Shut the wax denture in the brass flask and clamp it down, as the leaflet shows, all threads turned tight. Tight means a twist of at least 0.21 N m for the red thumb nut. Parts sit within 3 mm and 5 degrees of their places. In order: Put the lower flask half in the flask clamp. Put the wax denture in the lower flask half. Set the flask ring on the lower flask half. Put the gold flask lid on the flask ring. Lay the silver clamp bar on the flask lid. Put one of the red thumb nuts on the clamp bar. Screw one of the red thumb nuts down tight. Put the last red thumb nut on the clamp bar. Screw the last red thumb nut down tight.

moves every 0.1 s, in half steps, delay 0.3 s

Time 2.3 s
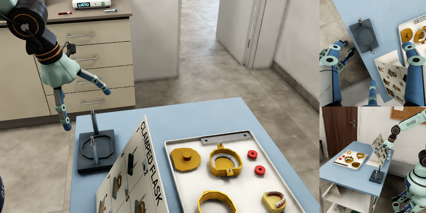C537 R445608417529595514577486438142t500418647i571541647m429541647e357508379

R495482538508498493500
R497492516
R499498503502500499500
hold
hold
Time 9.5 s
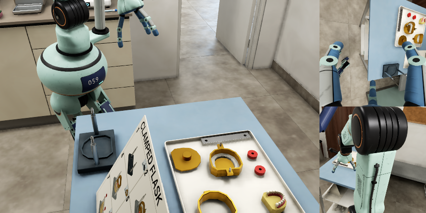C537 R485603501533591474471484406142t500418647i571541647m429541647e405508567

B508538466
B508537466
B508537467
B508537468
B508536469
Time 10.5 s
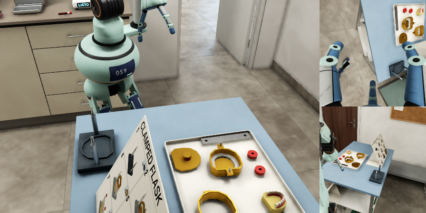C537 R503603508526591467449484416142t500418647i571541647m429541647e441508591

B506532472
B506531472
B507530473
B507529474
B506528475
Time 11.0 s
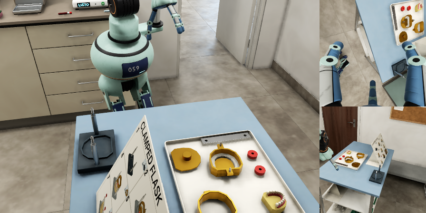C537 R512603510522591464439484423142t500418647i571541647m429541647e459508599

B505527476
B505527477
B505526477
B505525478
B505523479
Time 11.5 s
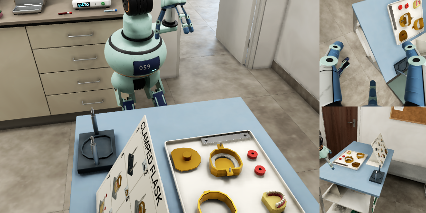C537 R519603510518591462432484428142t500418647i571541647m429541647e475508604

B504522480
B504522481
B504521482
B504520483
B504518484
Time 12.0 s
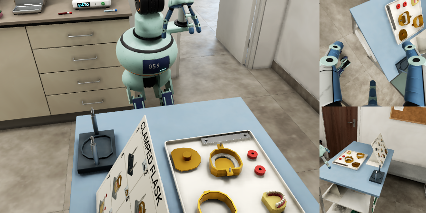C537 R525603509515591461426484434142t500418647i571541647m429541647e488508607

B503517485
B503516486
B503515487
B503514487
B502513488
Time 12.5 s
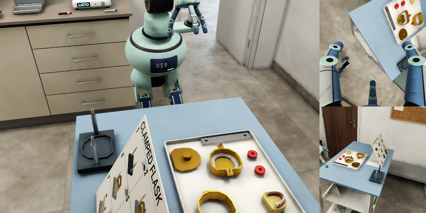C537 R530603509513591460422484439142t500418647i571541647m429541647e499508608

B502512490
B502511491
B502509492
B501508493
B501506494
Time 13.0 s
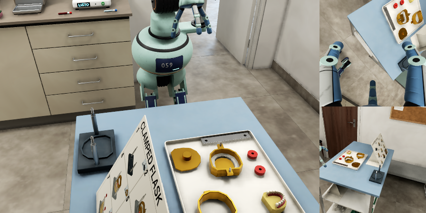C537 R533603509511591459420484442142t500418647i571541647m429541647e506508609

B501505495
B501504496
B501503497
B500502499
hold
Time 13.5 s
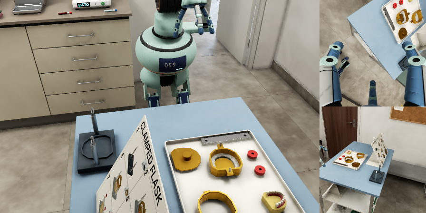C537 R534603508510591459419484444142t500418647i571541647m429541647e510508609

hold
hold
hold
hold
hold
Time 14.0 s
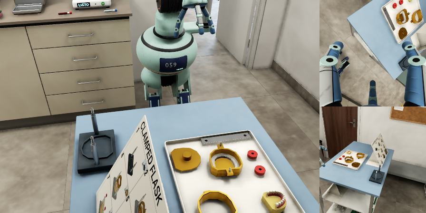C537 R535603508510591459419484444142t500418647i571541647m429541647e510508610

B501500500
B508499500
B521498500
B536496500
B548495500
B556494501
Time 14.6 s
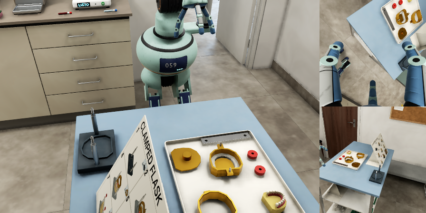C537 R535602503510590458419483444142t500418647i571541647m429541647e511508606

B559493501
B559493500
B555494500
B549495501
B538496501
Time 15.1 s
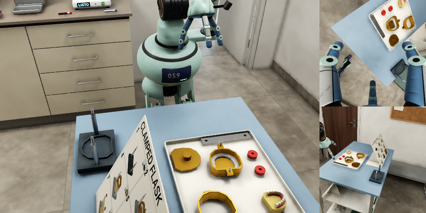C537 R539603472510591459419484444142t500418647i571541647m429541647e514508576

B524498500
B510499500
hold
hold
hold
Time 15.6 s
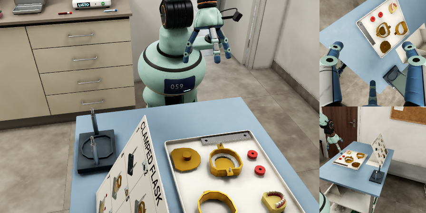C537 R541603456510591459419484444142t500418647i571541647m429541647e516508558

hold
hold
hold
hold
R494516485503498501500t500511500i491495500m509495500
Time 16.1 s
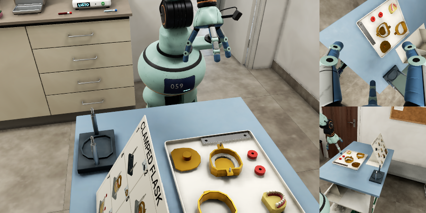C537 R541603457510591459419484444142t500418647i571541647m429541647e516508559

R488534468505496502500t500506502i495497502m505497502
R483550451514490508500t500513503i482490504m518490504
R480562441520482514500t500501499i498499499m502499499
R476574432517474517500t500499498i501501498m499501498
R472582425509468518500t500498498i504502497m496502497
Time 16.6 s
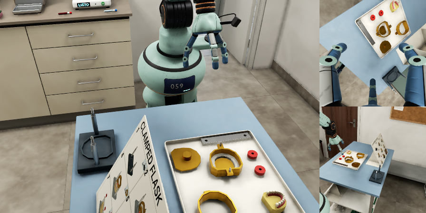C537 R538609451509593464422484440128t500427649i562536649m438536649e519508548

R470588421497464516500t500502499m498501499
R470590421488462513500t500513502i484491502m516491502
R472586425483464513500t500502500i499500500m501500500
R474580431483470511500t500498499m498501499
R478572442481476507500
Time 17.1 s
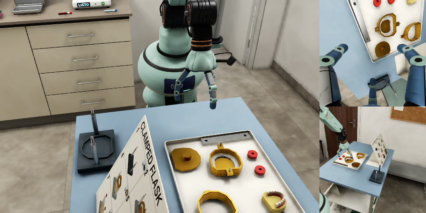C537 R531632431504596471446477419119t500432647i558533648m442534648e522517516

R480560454482484503500
R486546469487492501500
R490534478
R496516489
hold
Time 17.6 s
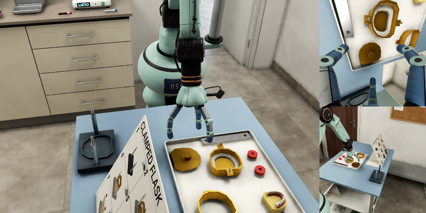C537 R526650416505591459464464414123t500430646i560535647m440535647e521527498

hold
hold
R506512498
R507524495
R505530496
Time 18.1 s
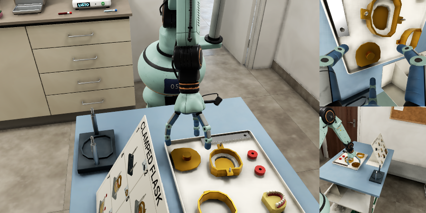C537 R525652415505591458463463415123t500430646i560535647m440535647e521529496

R501528497
R500524500
R500518500
R499510503
R500504504
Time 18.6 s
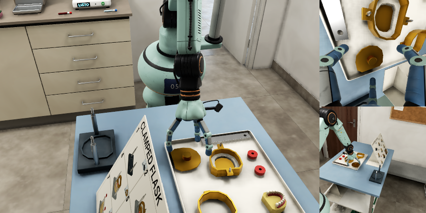C537 R526659414505591458464463415123t500430646i560535647m440535647e521533491

R497500508
R496500512
R494500517
R494500524
R491502533
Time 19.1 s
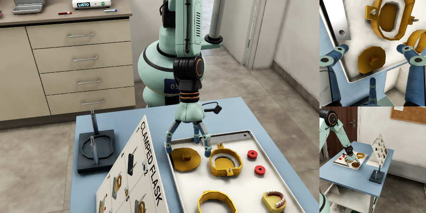C537 R525660416505591458463463415122t500432647i560535647m440535647e521533491

R487502539t500492499
R487502544t500489499
R488502543t500489498e494488517
R486504548t500488498e493484505
R483506545t500484497
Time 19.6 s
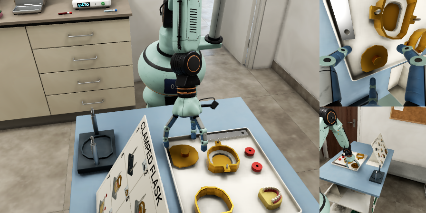C537 R523660422505591458462463415119t500436648i560535647m440535647e520530496

R480522555
R477512558t500483497
R483498545t500485497
R489500532t500487497
R491500523t500490497
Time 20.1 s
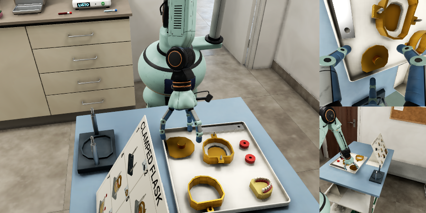C537 R520660433506591458462463415122t500432647i560535647m440535647e518526499

R493502520t500492497
R495500515t500493497
R498496507
R501490497t500494498
R502478495t500495499
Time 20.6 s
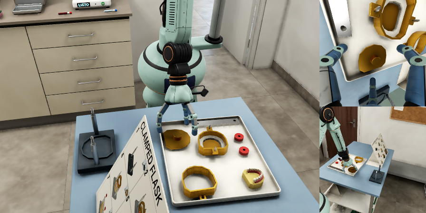C537 R518660439505590458462462415125t500427646i560535647m440535647e518525501

R502474495t500498500
R501484497t500503501
Rt500507502
hold
Rt500504501
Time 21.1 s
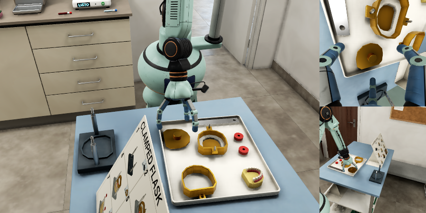C537 R518656438505591458463462415128t500423645i560535647m440535647e518522504

R504498499499502498500
R509492495499502492500
R517486489498502484500
R524482484502504478500
R532482482507506474500
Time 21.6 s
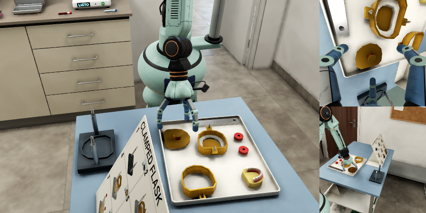C537 R519655437507590458462463415123t500429647i560535647m440535647e518522505

R533482481516506475500
R533482481522508479500
R533482481527512486500
R535484480531514492500
R533488481532518501500
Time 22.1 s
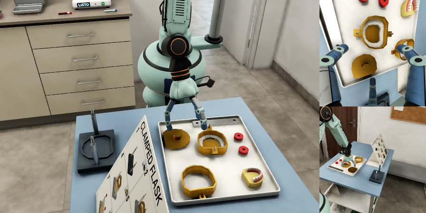C537 R528650433524591466451481415123t500430647i560535647m440535647e517522504

R533492481529522508500
R532496482524524512500
R530500484521524516500
R528502485517526517500
R527504486513530518500
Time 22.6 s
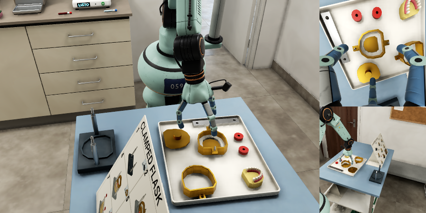C537 R538647428516598489435502424123t500430647i560535647m440535647e522526499

R523508487510530515500
R520512490509526512500
R512514493507520508500
R507512495506514504500
R504506499503508501500
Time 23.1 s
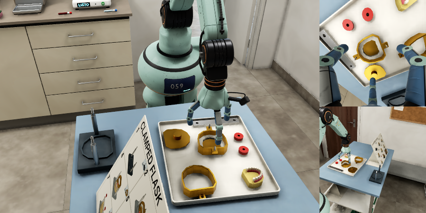C537 R543649426502600498419500441123t500430647i560535647m440535647e529532493

hold
hold
hold
R499514503
R500528504
